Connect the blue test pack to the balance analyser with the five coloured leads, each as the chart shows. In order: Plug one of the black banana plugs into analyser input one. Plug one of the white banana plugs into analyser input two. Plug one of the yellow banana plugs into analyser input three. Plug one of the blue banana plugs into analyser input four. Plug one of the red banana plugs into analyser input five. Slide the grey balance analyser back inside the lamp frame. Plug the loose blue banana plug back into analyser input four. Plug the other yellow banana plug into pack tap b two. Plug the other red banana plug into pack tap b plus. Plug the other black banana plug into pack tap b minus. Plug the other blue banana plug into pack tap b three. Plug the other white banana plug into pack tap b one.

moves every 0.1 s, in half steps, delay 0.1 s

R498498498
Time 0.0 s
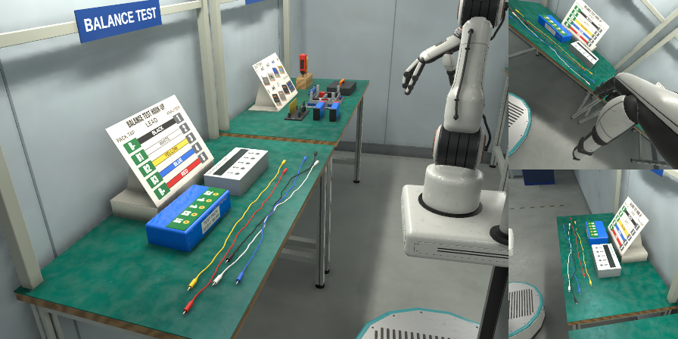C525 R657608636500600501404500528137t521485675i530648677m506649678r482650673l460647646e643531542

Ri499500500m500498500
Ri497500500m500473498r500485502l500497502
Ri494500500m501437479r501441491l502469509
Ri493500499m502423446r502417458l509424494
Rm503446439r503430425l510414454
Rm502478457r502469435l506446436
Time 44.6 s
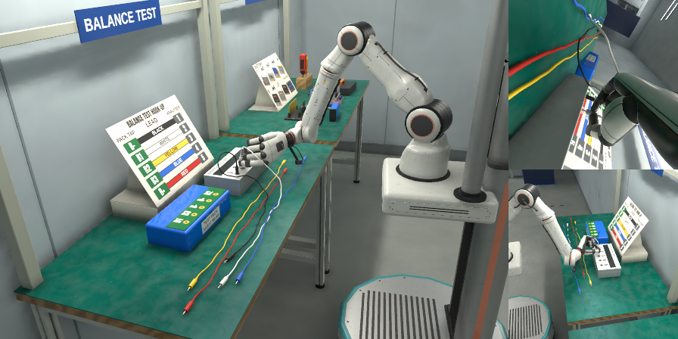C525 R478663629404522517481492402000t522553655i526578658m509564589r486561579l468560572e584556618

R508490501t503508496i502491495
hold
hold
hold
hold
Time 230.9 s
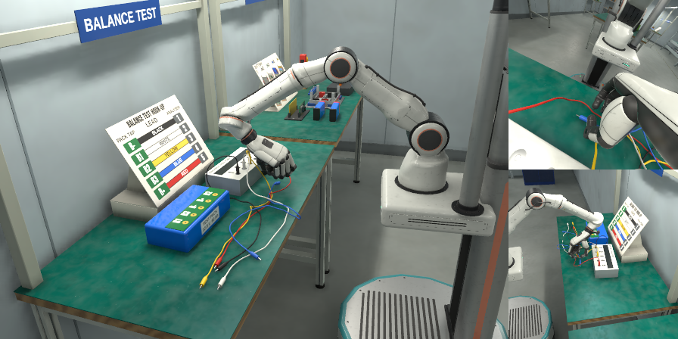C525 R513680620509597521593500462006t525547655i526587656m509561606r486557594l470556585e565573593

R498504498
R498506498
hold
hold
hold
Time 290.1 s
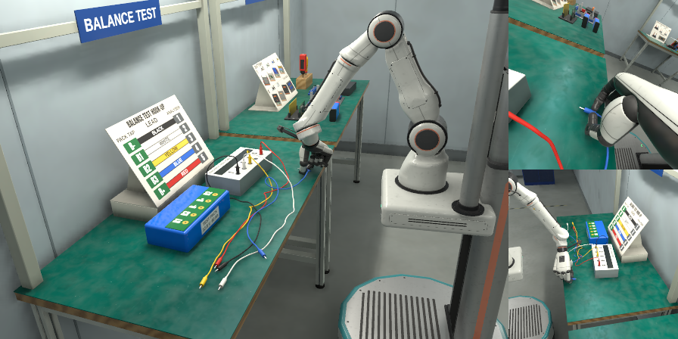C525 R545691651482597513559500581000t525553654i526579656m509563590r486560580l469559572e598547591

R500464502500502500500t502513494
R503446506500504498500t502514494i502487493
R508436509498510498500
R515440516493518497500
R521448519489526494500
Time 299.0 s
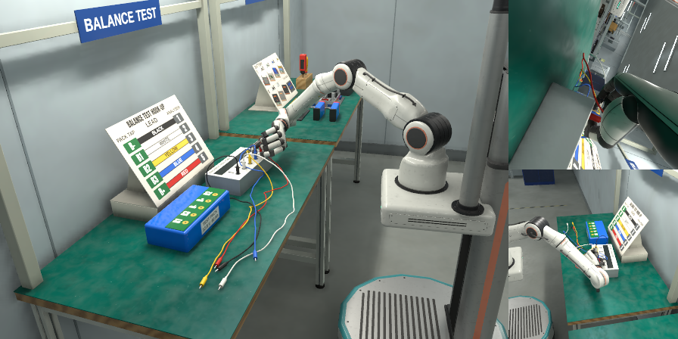C525 R492667650414520454546495411007t525547655i525587656m509562602r486558590l470557580e583592641

R507468507t499500500m500500503r500500503l500500502
R510454513r500500502l500500502
R511448516r500500501
R514446522t500501500l501499501
R517446528l501499501
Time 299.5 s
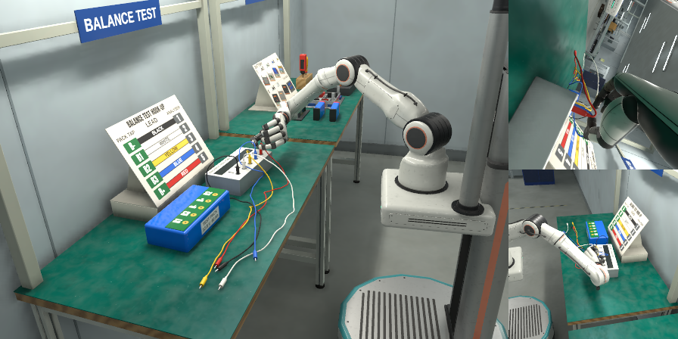C525 R494656653413520454546495411007t524546655i525587657m509561605r486557594l469557583e587587640

R520450533l501499501
R520454537l501499501
R522460539
R526462538l500500501
R531466540
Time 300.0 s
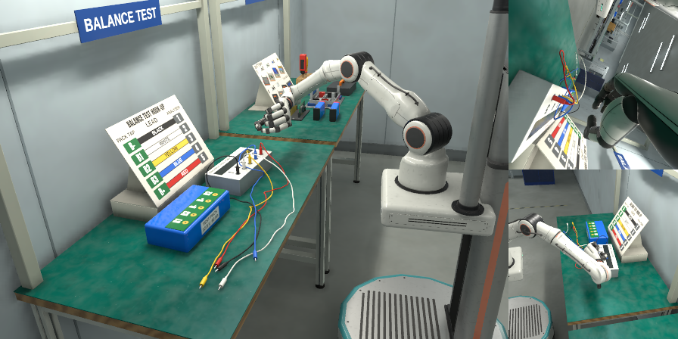C525 R500644663414521454546495411007t525547655i525587657m509561605r486557594l470555584e591586643

R533466539
R528470536
R522476525500502502500
R514488512
hold
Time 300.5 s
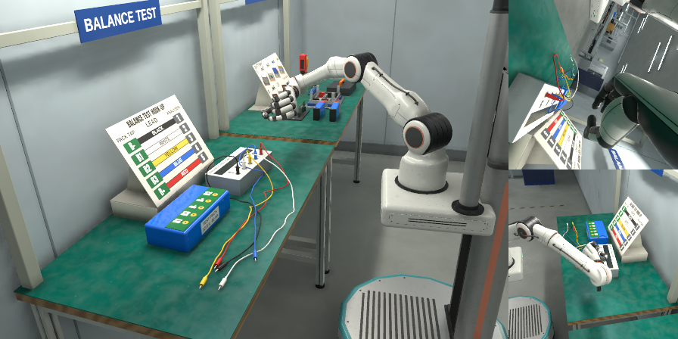C525 R507637672413520455545495411006t525547655i525587657m509561605r486557594l469555585e595587645

R502498498500500500500
hold
hold
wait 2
R494494475508490501500
R486490450516482501500
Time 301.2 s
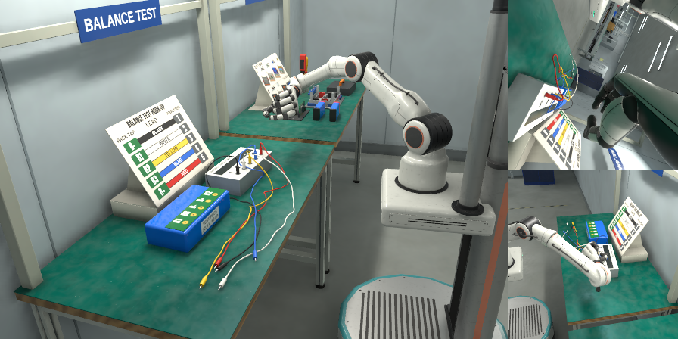C525 R507637672413521454546495411006t525547655i525587657m509561605r486557594l469555585e594586645

R481486434523476502500
R485486430527472502500
R488486423529466503500
R489484417531464503500
R492482412533462505500
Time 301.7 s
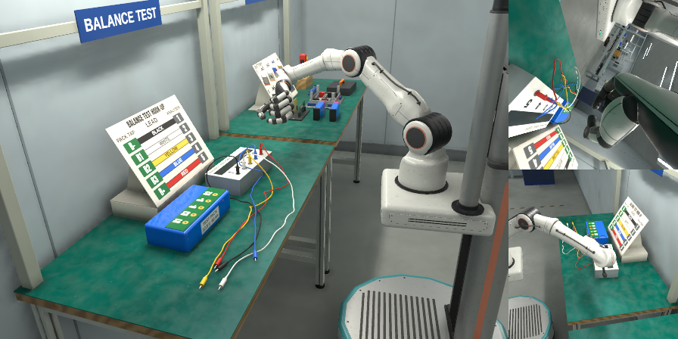C525 R504634653426531440566517427006t525547655i525587657m509561605r486557594l469555585e588576633

R496482410533458505500
R498484413534456507500
R499486417534454509500
R501490419532452509500
R502494423532452509500
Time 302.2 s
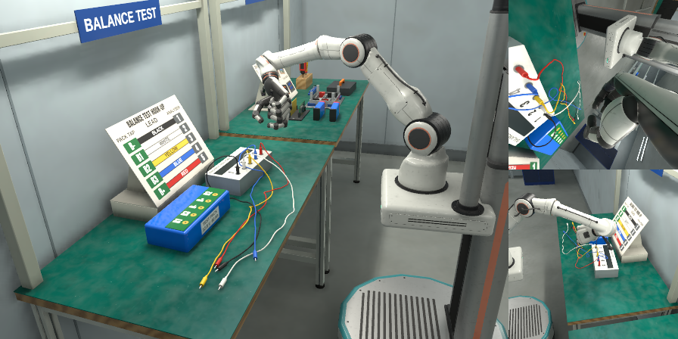C525 R503631630449547428585540467006t525547655i525587657m509561605r486557594l469556585e585564616

R502496427532452511500
R501496429530452511500
R498498436528452512500
R494500436527452514500
R490500439527452516500
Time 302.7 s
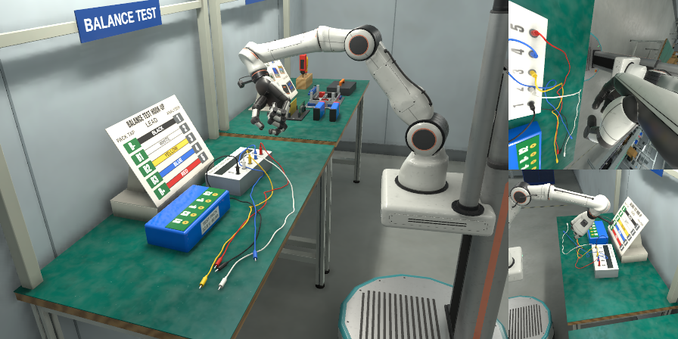C525 R504632611476564427583552518006t525547655i525587657m509561605r486557594l469556585e585557600

R488502439525452516500
R482504440523454519500
R478504439523454519500
R476504439523454519500
R470508440522452521500
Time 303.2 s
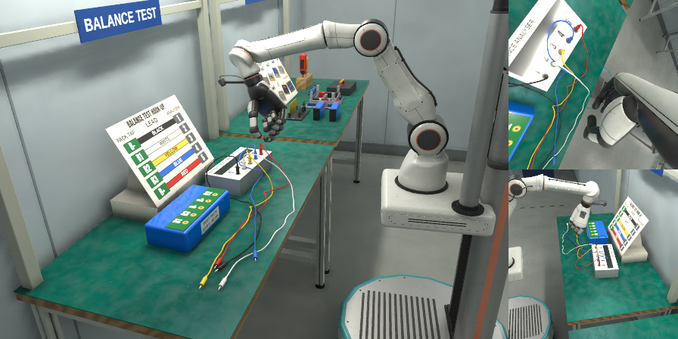C525 R500634595497577437555554564006t525547655i525587657m509561605r486557594l469556585e588552586

R466512441520454521500
R460514442520454523500
R456516438518452523500
R453516433518452523500
R450518429516454524500
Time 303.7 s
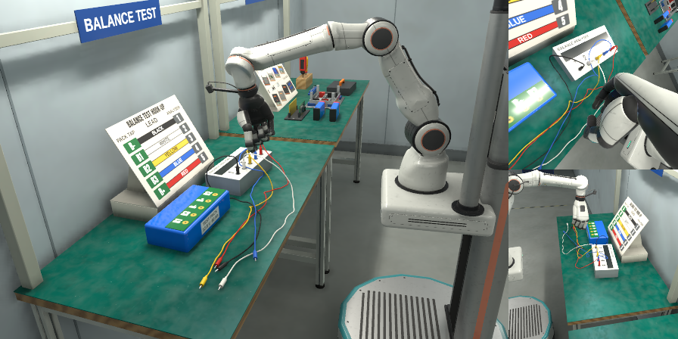C525 R489639579507588453508546588006t525547655i525587657m509561605r486557594l469556585e589551576

R447522423516454524500
R444526416514452524500
R445528412512452524500
R446530403510450525500
R447532397510452525500
